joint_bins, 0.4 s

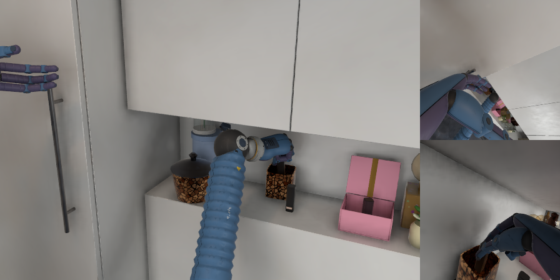R joints 55 26 -12 86 -6 -72 66, 979 -489 113, 73 -1 -69, 42 -78 46, 7, tips 16 24 145, 15 55 143, 7 37 73, -9 35 58. L joints 107 23 -57 132 -130 89 7, 457 -146 432, 39 -92 9, -85 -32 43, 116, tips 15 27 139, 23 -111 142, 6 -111 142, -11 -111 137. Torso joints 427. Camera -93 -771 537, 86 40 -32, 43 -90 1

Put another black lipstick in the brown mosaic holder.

132 124 127 115 134 112 121 0 128 128 128 128 128 128 128 128 128 128 128 128 128 128 128 128 128 128 128 255 128 128 128 128 128 128 128 128 128 128 128 128 128
